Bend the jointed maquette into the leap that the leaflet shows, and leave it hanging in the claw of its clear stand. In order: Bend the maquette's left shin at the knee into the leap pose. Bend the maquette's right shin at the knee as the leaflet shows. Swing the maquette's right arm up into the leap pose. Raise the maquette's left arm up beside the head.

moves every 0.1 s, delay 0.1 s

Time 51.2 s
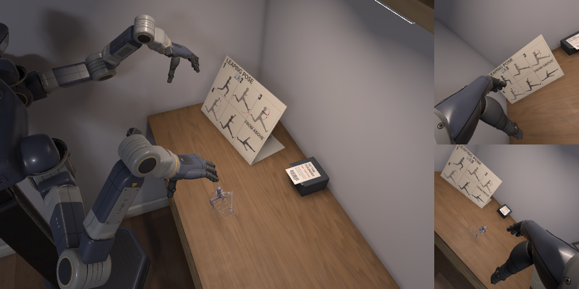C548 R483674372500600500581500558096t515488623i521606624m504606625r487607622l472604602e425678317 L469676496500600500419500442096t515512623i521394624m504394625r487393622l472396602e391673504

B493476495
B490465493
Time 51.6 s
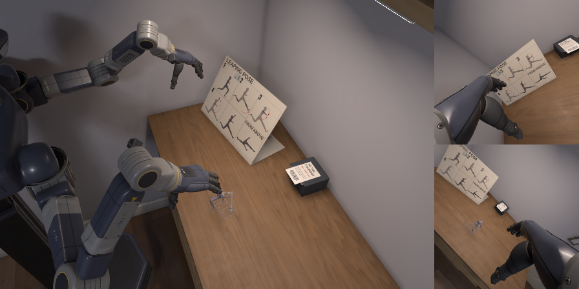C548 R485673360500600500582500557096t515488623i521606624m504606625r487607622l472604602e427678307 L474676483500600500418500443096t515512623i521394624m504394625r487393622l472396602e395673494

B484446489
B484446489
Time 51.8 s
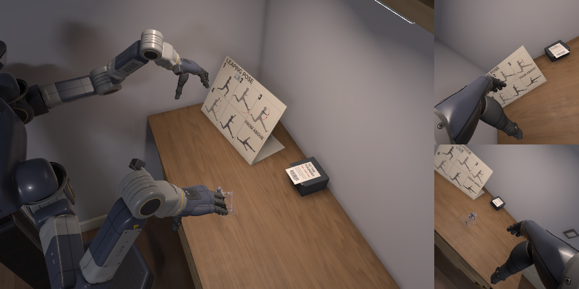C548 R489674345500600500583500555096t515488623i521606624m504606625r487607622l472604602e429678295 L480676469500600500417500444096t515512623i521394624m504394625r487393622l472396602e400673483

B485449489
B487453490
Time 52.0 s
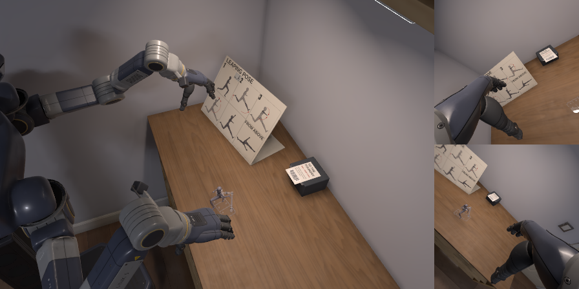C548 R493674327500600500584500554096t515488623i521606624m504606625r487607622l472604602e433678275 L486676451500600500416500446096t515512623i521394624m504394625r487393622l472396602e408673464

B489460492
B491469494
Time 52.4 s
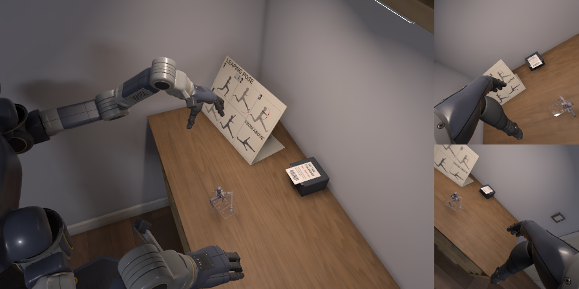C548 R496674309500600501585500552096t515488623i521606624m504606625r487607622l472604602e435678260 L492676434499600500415500448096t515512623i521394624m504394625r487393622l472396602e414673449

hold
hold
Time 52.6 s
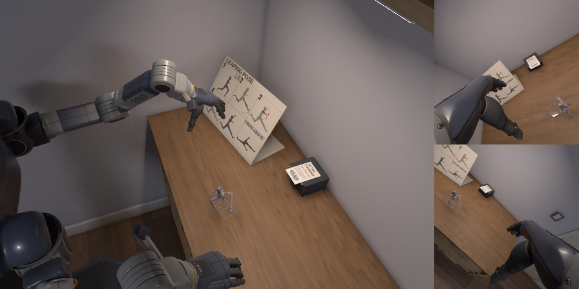C548 R496674310500600500585500552096t515488623i521606624m504606625r487607622l472604602e435677259 L492676434500600500415500448096t515512623i521394624m504394625r487393622l472396602e414673449

hold
hold
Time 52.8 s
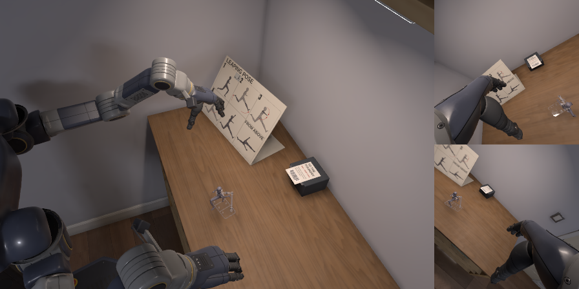C548 R496673312500600500585500552096t515488623i521606624m504606625r487607622l472604602e435677259 L492676436500600500415499448096t515512623i521394624m504394625r487393622l472396602e414673449

hold
hold
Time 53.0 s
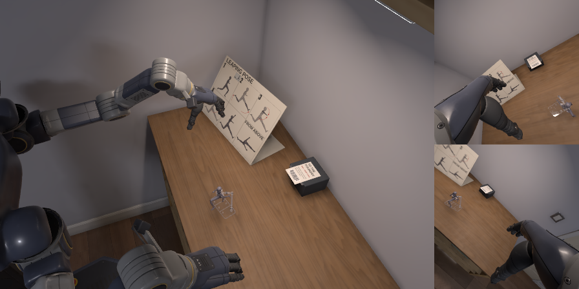C548 R496674310500600500585500552096t515488623i521606624m504606625r487607622l472604602e435678259 L492676434500600500415500448096t515512623i521394624m504394625r487393622l472396602e414673448

hold
hold
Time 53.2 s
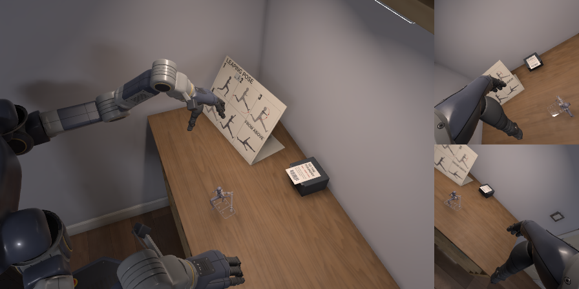C548 R496674309500600500586500552096t515488623i521606624m504606625r487607622l472604602e435678259 L492676434500600500415500448096t515512623i521394624m504394625r487393622l472396602e414673448

hold
hold
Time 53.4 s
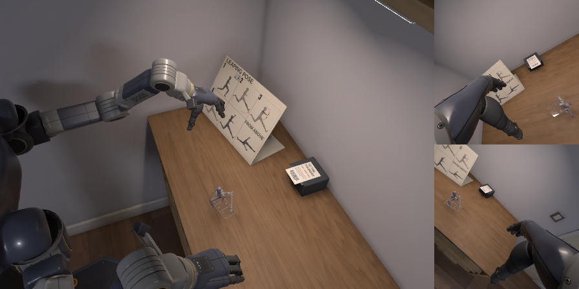C548 R496674310500600500585500552096t515488623i521606624m504606625r487607622l472604602e435678259 L492676434500600500415500448096t515512623i521394624m504394625r487393622l472396602e414673448

Ri499500500m500495500r500499500
Ri497500500m500471496r500482501l500495503
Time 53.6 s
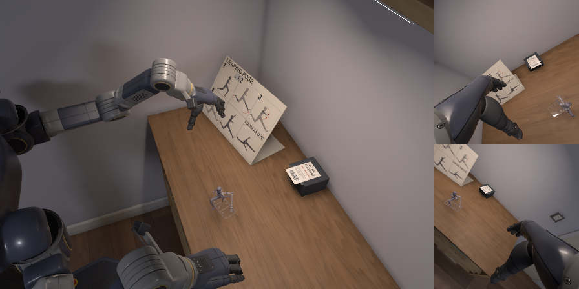C548 R496674310500600500585500552096t515488623i521606624m504606625r487607622l472604602e435678259 L492676435500600500415500448096t515512623i521394624m504394625r487393622l472396602e414673449

Ri495500500m501447477r501452490l503467506
Rm502449460r502438461l507440489
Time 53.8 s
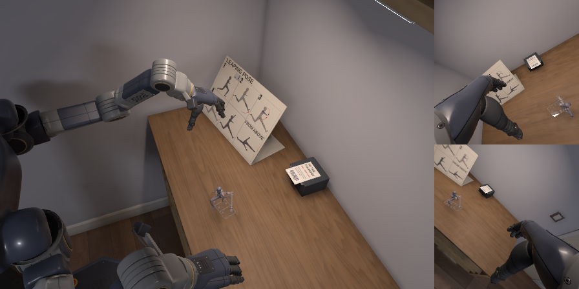C548 R496674310500600500585500552093t515488623i519606624m504585623r488594623l472600605e435678259 L492676434500600500415500448096t515512623i521394624m504394625r487393622l472396602e414673448

Ri497500500m502471456r502458450l507444459
Rm501490473r501485463l502473455
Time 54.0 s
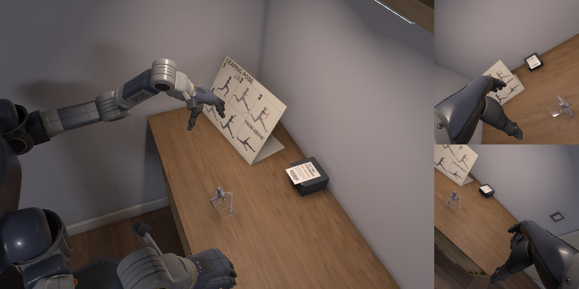C548 R496674310500600500585500552073t515488623i516604624m505548593r489546596l477553600e435678259 L492676434500600500415500448096t515512623i521394624m504394625r487393622l472396602e414673448

Rr501499482l501495474
Rm500499497l500501493
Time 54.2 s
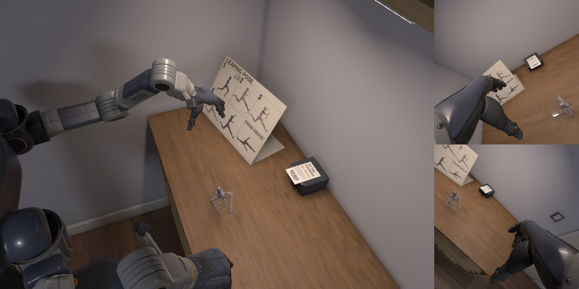C548 R496674310500600500585500552072t515488623i515605624m506544576r490540571l478539564e435678259 L492676434500600500415500448096t515512623i521394624m504394625r487393622l472396602e414673448

Rr500500495l501500498
Rr500500498l501500498 Li499500500m500505500r500501500
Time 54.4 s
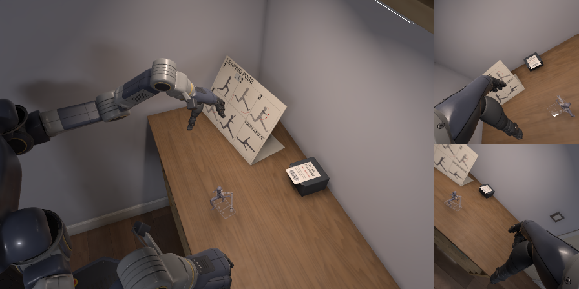C548 R496674310500600500585500552072t515488623i515605624m506543575r490540568l478538563e435678259 L492676434500600500415500448096t515512623i521394624m504394625r487393622l472396602e414673448

Rl501500498 Li497500500m500529496r500518501l500505503
Rl500500498 Li496500500m501553477r501547490l503533506
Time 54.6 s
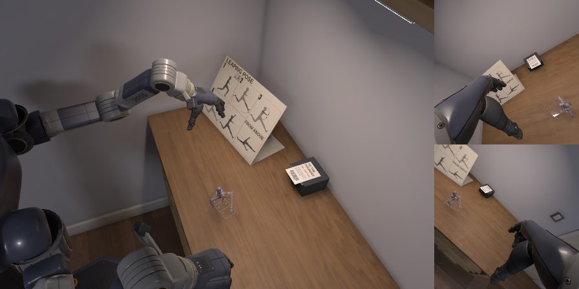C548 R496674310500600500585500552072t515488623i515605624m506543575r490540567l479538562e435678259 L492676434500600500415500448096t515512623i520394624m504405625r487399622l472397603e414673448

Li495500500m502551460r502562461l507560489
Lm502529456r502542450l507556459
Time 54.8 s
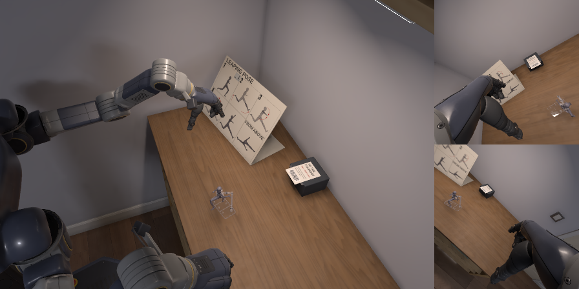C548 R496674310500600500585500552072t515488623i515605624m506543575r490540567l479538561e435678259 L492676434500600500415500448080t515512623i518395624m505439611r488430617l474419609e414673448

Rl500501499 Lm501510473r501516459l502527455
Lm500501490l501504474
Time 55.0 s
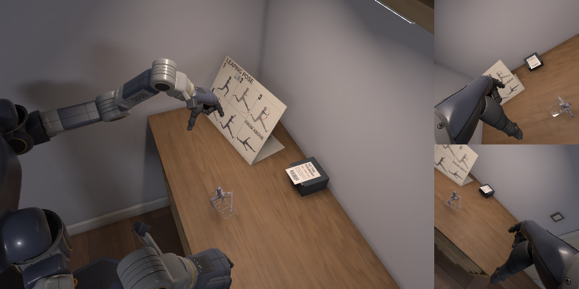C548 R496674310500600500585500552072t515488623i515605624m506543575r490540567l479538560e435678259 L492676434500600500415500448072t515512623i515395624m506455580r489459578l479462578e414673448

Lm500501497l500499493
Lr501500498l501500498
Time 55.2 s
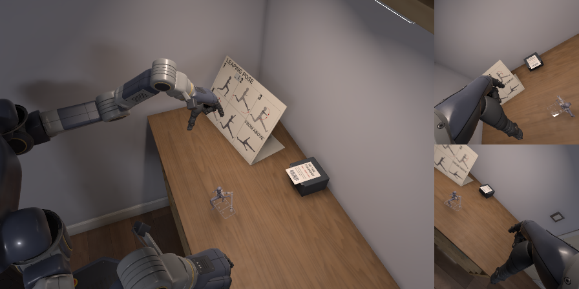C548 R496674310500600500585500552072t515488623i515605624m506543575r490540567l479539560e435678259 L492676434500600500415500448072t515512623i515395624m506456575r490460567l478461563e414673448

Ll501500498
Ll501500498
Ll500500498
hold
Ll500500499
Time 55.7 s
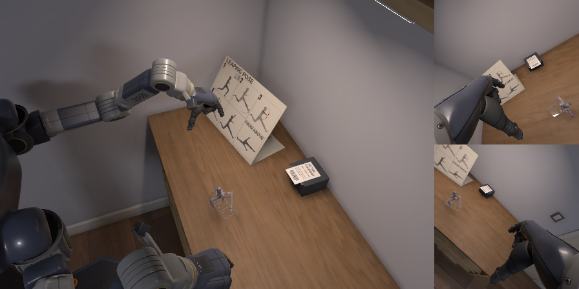C548 R496674310500600500585500552072t515488623i515605624m506543575r490540567l479539560e435678259 L492676434500600500415500448072t515512623i515395624m506457574r491460566l479461560e414673448

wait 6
R500504505503504506500t500506501i500489501 L497505499498500499500t500494502i500512502
R501509510507508511500t500512501i500484501 L497510498495501498500t500488502i500517502
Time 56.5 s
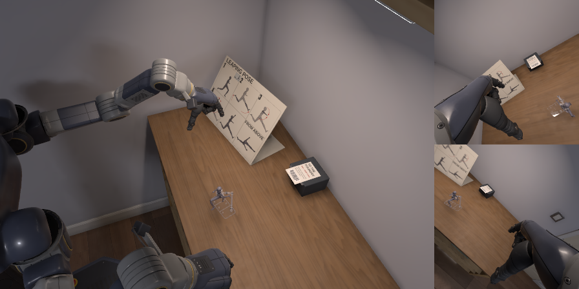C548 R496674310499600501586501551071t515488623i515604624m506543574r490540567l479539560e436678260 L492676434500600500415500448071t515512623i515395624m506457574r491460566l479461560e414674449

R502513514508509513500t500512501i500485501 L496515499493501497500t500489501i500515501
R502516518508509513500t500513500i500487500 L496519499492501496500t500489500i500510500
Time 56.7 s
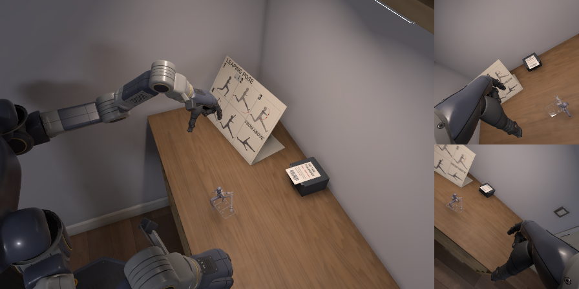C548 R496676312491599505588505547060t515494624i515594625m506543574r490540567l479539560e437678260 L492678433501600497414499449060t515506625i515406626m506457574r491460566l479461560e414676449

R502519521508509514500t500512500i500487500 L495523497490501495500t500491500i500504500
R502520523508509514500t500513500i500488500 L494524496488501495500t499500500i500501500
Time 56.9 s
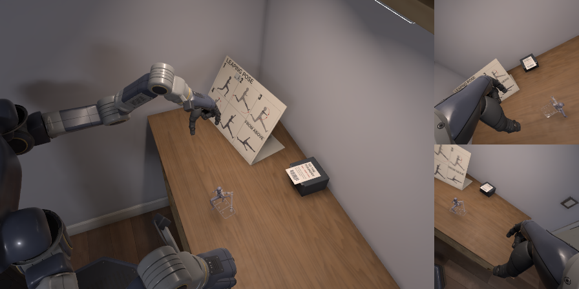C548 R497679316482598512590512541048t515502624i515586625m506543574r490540567l479539560e439679262 L491682433504599491414499449049t515499625i515413626m506457574r491460566l479461560e412681451

R503522524508510514500t500512500i500495500e509510507 L494526496487502494500t500497500i500506500m500500499r500500499l500499499
R503524525508510513500t500511500i500495500 L494528496486502493500t500499500i500501500m500499500
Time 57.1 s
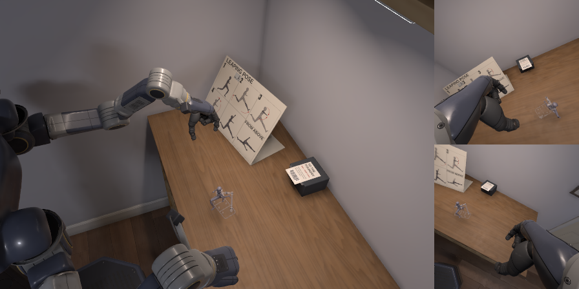C548 R497684322472594520591519536035t515510624i515577625m506543574r490540567l479539560e442681264 L490688432508598482413498450045t515495625i515415626m506457574r491460566l479461560e410689453

R502525527508509513500t500501500i500496500r500500499 L494529496485502493500
R502526528509509514500t500504499i501490498m500500498r500500497l500500498 L494530496484502493500t500498500
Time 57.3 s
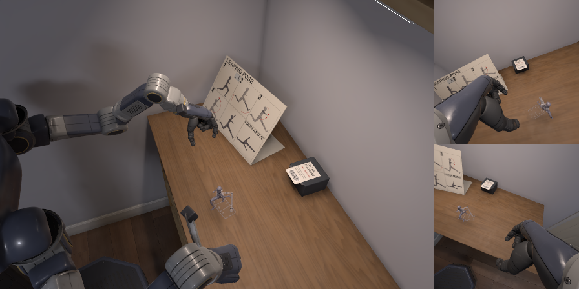C548 R498689327464589528591527530027t515517624i515575625m506543574r490540567l479539560e444684265 L490694430513595472413497452042t515495625i515418626m506457574r491460566l479461559e406697454

R503527528509510514500t500503500i500499500m500501500r500500499l501500500 L494532496483502493500
R503527529508510514500t500505500i500497500m500501500 L494532496483502493500e473540496
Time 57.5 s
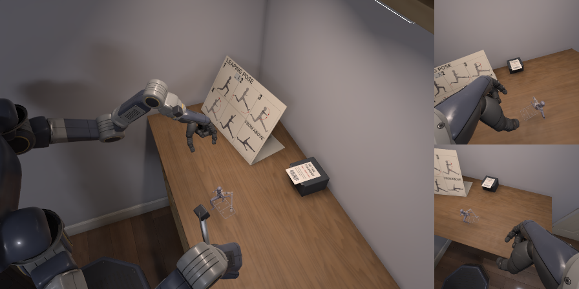C548 R498696335455581538589537525022t515519624i516569624m506543573r490540565l478539559e447691269 L489702428518589457411496454043t515494625i515416626m506456574r491460566l479461559e398712453

R502527529508510513500t500501500i499503501m500500501r500500501l500500501 L494532496483502492500t500498500e471538494
R502528529508510513500r500500501 L494532496483502492500t500498500i500504500m500501499
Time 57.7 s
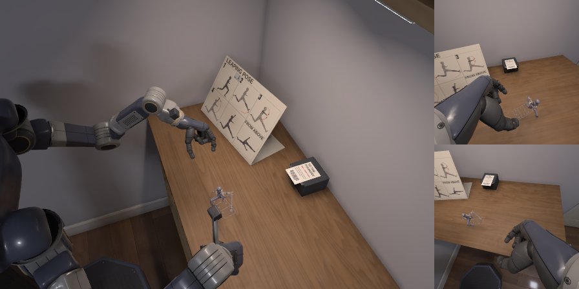C548 R499701340451575544587544522021t515521624i516571625m506544574r490540565l479539559e448693271 L488707427521583449411495455042t515493625i515416626m506456574r491460566l479461559e395716453

R502528529508509514500e504520513 L494533495483502492500t500492499i501510499m500501497r499500498l500500498
R502528530508509514500e503520514 L494533495483502492500t500501500i500501500m500501500r500500501l500501500
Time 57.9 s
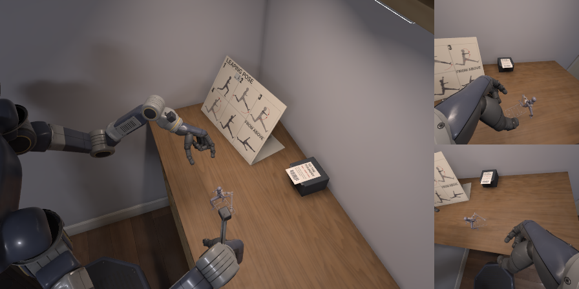C548 R499708349446565554583554518021t515521624i515572625m506543574r490540566l478539560e449700275 L487716426526572436409495458039t515491625i515418626m506456574r490460565l479460559e385728449

R502528529509510514500e502522515 L494533495483502492500t500501500i500495500m500500501r500500501
R502528529509510514500 L495532496484502493500
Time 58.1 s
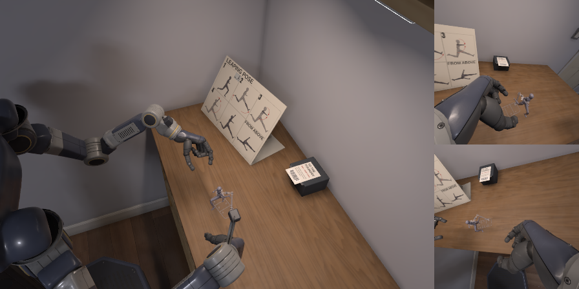C548 R500714356444555562577561516022t515521624i515572625m506543574r490540566l478539560e449705279 L486723424529562427409496460036t515490625i515420625m506457573r490460565l478461559e379734445

R501528529508510513500 L495532495485502493500
R501527528508510513500 L495530495486502493500
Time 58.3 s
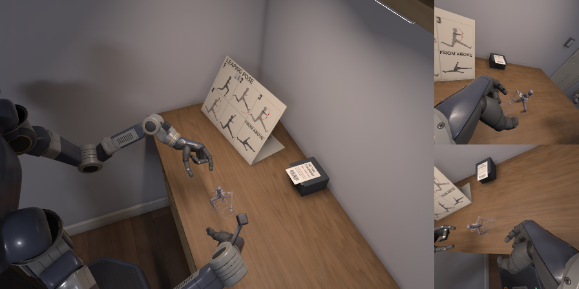C548 R501720362443544570571569515022t515521624i515572625m506543574r490540566l478539560e449710282 L486730423531551420408496462039t515491625i515416625m506457574r490460566l478461559e374738441

R501526527508510514500 L495529494487502494500
R501525526508510514500 L495527495488502495500
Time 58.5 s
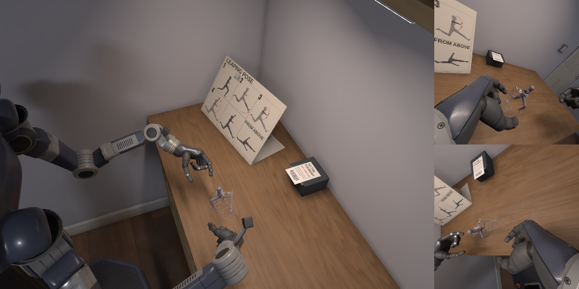C548 R501726369445533576565575514022t515521624i515572625m506543574r490540566l478539560e448715286 L485736421532540414407497464040t515491625i515416625m506457574r490460566l478461559e371740437

R500524525508509513500e496517515 L496524496489501495500
R500523524508509513500e495515514 L496521496491500495500
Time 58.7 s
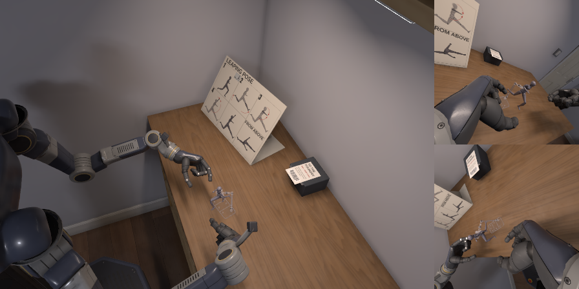C548 R502731375447523582557581514022t515521624i515572625m506543574r490540566l478539560e447719289 L484742420532531411406497465040t515491625i515416625m506457574r490460566l478461559e369742435

R500521522508510513500 L496518496493501497500
R499519519508510513500 L497513497494501498500
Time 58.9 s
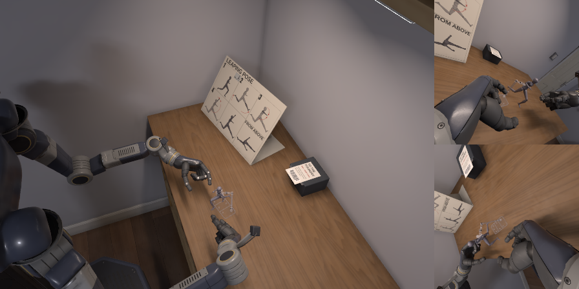C548 R502735379450515585551584515022t515521624i515572625m506543574r490540566l478539560e447720291 L484745419533526409406498465040t515491625i515416625m506457574r490460566l478461559e368742434

R499516515508509513500 L498507499
R498512512507508512500 L499502500499500499500
